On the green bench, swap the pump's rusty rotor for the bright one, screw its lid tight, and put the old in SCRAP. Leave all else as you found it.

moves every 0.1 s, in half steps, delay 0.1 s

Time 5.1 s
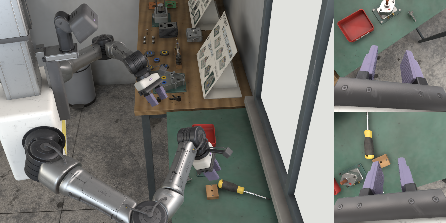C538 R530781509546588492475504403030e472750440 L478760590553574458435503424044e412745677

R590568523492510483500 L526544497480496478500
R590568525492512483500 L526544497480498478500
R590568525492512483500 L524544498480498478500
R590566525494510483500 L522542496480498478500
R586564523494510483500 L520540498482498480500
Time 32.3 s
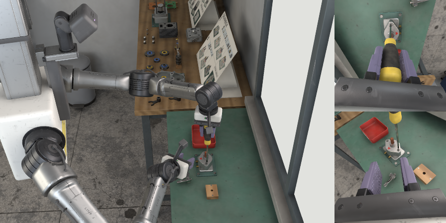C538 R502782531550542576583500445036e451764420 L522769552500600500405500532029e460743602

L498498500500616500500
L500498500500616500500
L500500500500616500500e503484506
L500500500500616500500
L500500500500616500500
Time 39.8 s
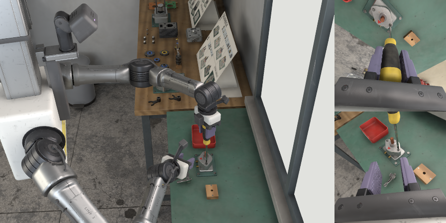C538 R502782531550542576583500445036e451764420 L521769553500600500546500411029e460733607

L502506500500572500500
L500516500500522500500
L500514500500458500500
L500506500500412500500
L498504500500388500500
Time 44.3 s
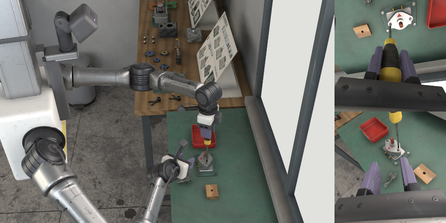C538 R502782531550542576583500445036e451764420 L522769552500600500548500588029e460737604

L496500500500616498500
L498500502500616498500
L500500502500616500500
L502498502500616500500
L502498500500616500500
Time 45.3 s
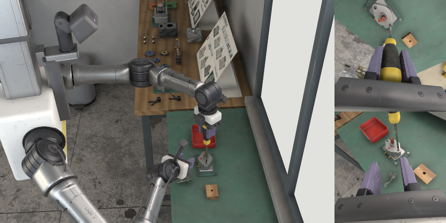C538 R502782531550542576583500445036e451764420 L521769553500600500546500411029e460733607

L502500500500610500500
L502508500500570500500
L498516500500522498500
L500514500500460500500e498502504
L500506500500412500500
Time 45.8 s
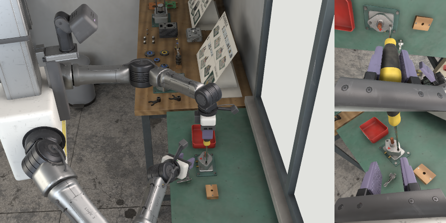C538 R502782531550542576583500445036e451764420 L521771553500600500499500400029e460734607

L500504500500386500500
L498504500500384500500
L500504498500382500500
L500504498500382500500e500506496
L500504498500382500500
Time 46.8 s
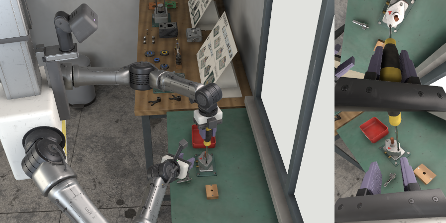C538 R502782531550542576583500445036e451764420 L521771553499600500586501551029e460736605

L500504498500382498500
L500504496500382498500
L504504498500382500500e498510496
L502504498500382498500
L502504502498384498500
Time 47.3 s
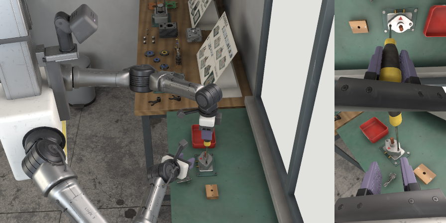C538 R502782531550543576583500445036e451765420 L522771552499600500500500600029e460739604

L502504502498384498500
L502504500500382498500e496512498
L500504500500382498500
L502504500500382498500
L504504502500382500500
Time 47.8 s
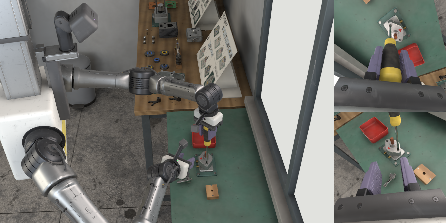C538 R502782531550542576583500445036e451764420 L522771552500600500414500551029e460742603

L502504502500384500500e498512496
L500504502500390498500
L500504502500428498500
hold
hold
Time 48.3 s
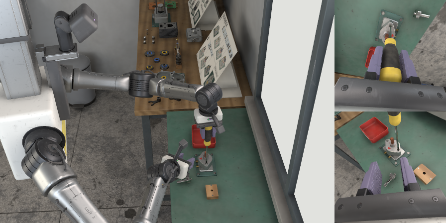C538 R502782531550542576583500445036e451764420 L522771553499600499402499481029e459744602

hold
L500494500
L500482502
L500458502502508498500
L501442510500516500500e507454511
L500438516500528500500e508438521
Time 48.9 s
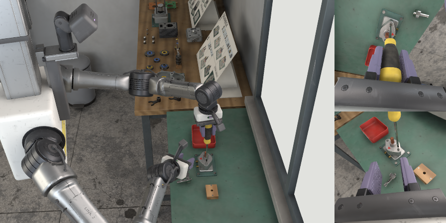C538 R502782531550542576583500445036e451764420 L522765553500600500401500485029e460740602

L499442526500536500500e503434534
L499452526500540500500e501440530
L499464526500540500500e499456528
L499480526500542500500e495478526
L497496526500542500500e498494524
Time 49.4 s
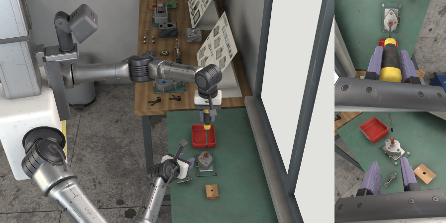C538 R502782532550542576584500445036e451764420 L522754559500600500401500513029e460728609

L497514530500542500500e497506528
L499528528500542500500
L499542528500540500500
L500548524500538500500
L500554522500534500500
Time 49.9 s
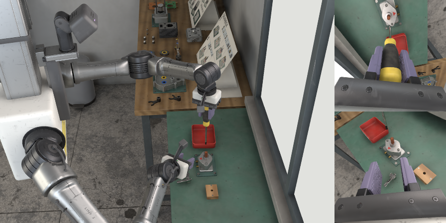C538 R502782532550542576584500445036e451764420 L521759566500600500414501552029e459732617

L500550516500526500500
L501538508500514500500
L500522504500512500500
L500510500500546500500
L502502500500586500500
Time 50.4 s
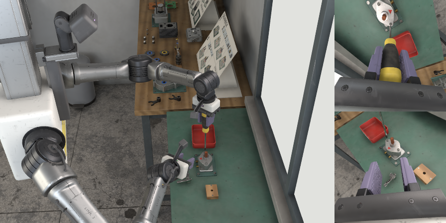C538 R502782531550542576583500445036e451764420 L521769569500600500425500566029e458736619

L502500498502610500500e500486500
L500498498502614500500
L500498500500614500500
L500498500500614500500
L500500500500614500500
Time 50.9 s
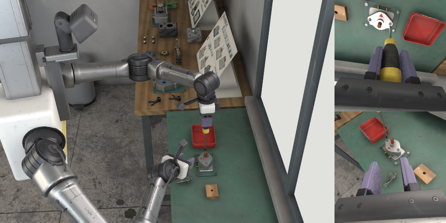C538 R502782531550542576583500445036e451764420 L521769569500600500504500600029e458734619

L500500500500614500500e497488506
L500500500500614500500
L502498502500616500500
L502498500500614500500
L502500500500614500500
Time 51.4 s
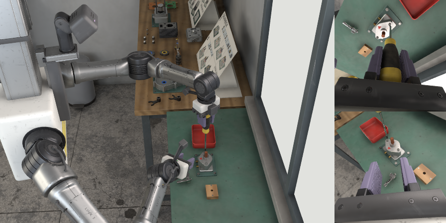C538 R502782532550542576583500445036e451764420 L521769569500600500587500549029e458733620

L498500500500614498500e502492502
L498500500500616498500
L500498500500614500500
L500500500500614500500
L500498500500614500500e500490502
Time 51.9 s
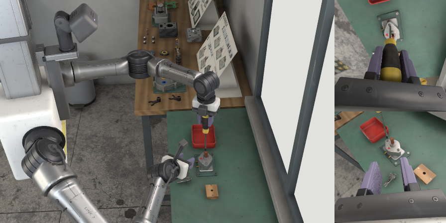C538 R502782532550542576583500445036e451764420 L521769569500600500583500444029e458732620

L502500500500616500500
L502500502500614500500
L500498498500608500500
L498498500500568498500
L498500500500528498500
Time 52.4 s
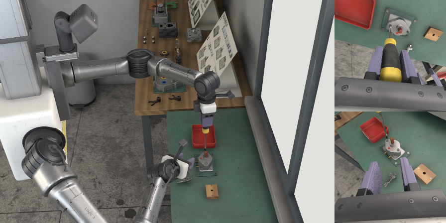C538 R502782531550542576583500445036e451764420 L521769569500600500500500400029e458731620

L498500500
hold
hold
L498502500
L498508502
L498514502
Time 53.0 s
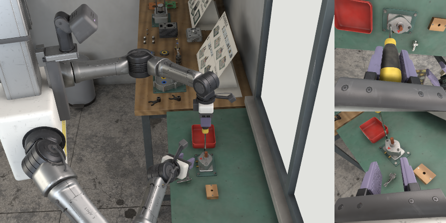C538 R502782531550542576583500445036e451764420 L521769569501600500495500400029e458731621

L502516500500494502500
L502512498500456502500e500502496
L500506498500412500500
L500506498500388500500
L500506498500384500500
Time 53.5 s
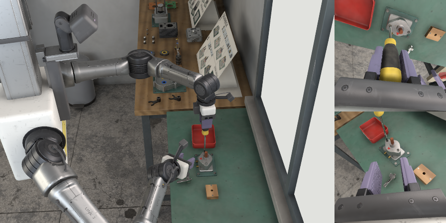C538 R502782532550542576583500445036e451764420 L521772569500600500534500406029e458732620

L500506500498382500500e500506502
L498506498498382498500
L498506496500382498500
L501506494500382498500
L504506498498382500500e500508498
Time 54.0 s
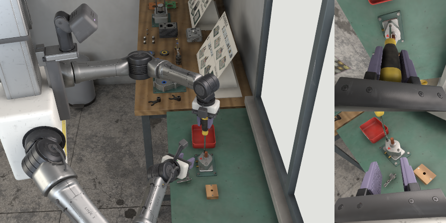C538 R502782532550542576584500445036e451764420 L521772569500600501596500471029e458733620

L502506498498382498500
L502506498498382498500
L504506496500382498500
L504506500498382498500e500504502
L500506500498384496500
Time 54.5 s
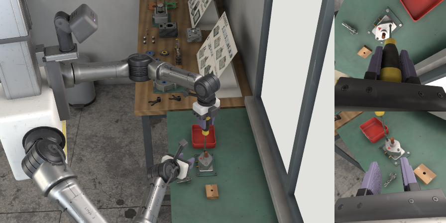C538 R502782532550542576583500445036e451764420 L521772569499600501574501567029e458735619

L500506502498384496500
L502506500500382498500
L504506500500380500500
L502506500500382498500
L502506500500382498500e496510504
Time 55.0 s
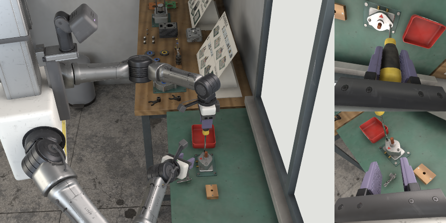C538 R502782531550542576583500445036e451764420 L522772569499600500481500598029e458737618

L502506500500382498500
L502506500500384498500
L498506500500382496500
L498506500500382496500e495514508
L498506502498390496500
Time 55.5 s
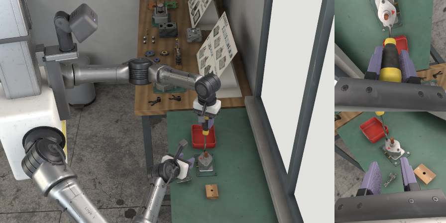C538 R502782531550542576583500445036e451764420 L521771569499600501406499534029e458739618

L502506502498428498500
hold
L502506500500494498500
hold
hold
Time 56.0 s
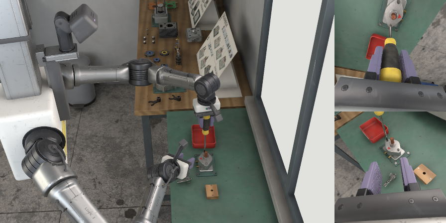C538 R502782531550542576583500445036e451764420 L521771569499600500402499482029e458740618

L500496500
L502488500500508498500
L502488500500546498500
L504492498500586500500
L502498498500610500500e500484504
L500500498500616500500
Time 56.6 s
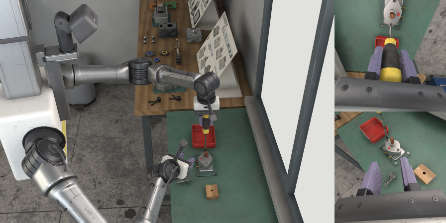C538 R502782531550542576583500445036e451764420 L522770569500600500402500522029e458738618

L500500500500616500500
L500500500500616500500
L500498498500616500500e500488502
L500500498500616500500
L500500500500616500500
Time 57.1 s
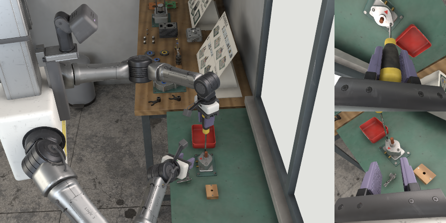C538 R502782531550542576583500445036e451764420 L522770569500600500469500595029e458735619

L500500500500616500500
L500498500500616500500e500490502
L500498498500616500500
L496498500500616498500
L496500500500616498500
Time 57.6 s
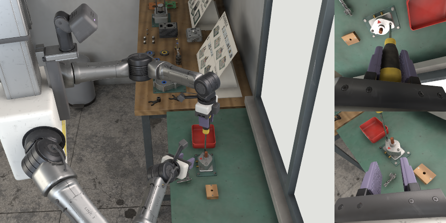C538 R502782531550542576583500445036e451764420 L522770569500600500565500576029e458734619

L500502500500616500500e500490502
L498500498502616500500
L500498500500616500500
L500498502500616500500
L500500502500616500500
